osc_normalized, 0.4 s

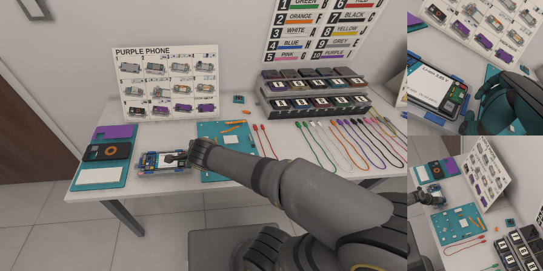R 370 169 47, 4 24 -97, 98 -17 0, 13, tips 14 21 90, 14 58 91, 5 37 61. Base. Head -5 48. Camera 18 152 556, 67 -6 -74, -9 -100 0

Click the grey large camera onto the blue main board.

[0.101, -0.431, 0.029, -0.013, 0.016, -0.753, 0.67, 0.000, 0.004, 0.008, 0.002, -0.005, 0.008, 0.000, -0.005, 0.000, 0.000, 0.000, 0.000, 0.000, 0.000]
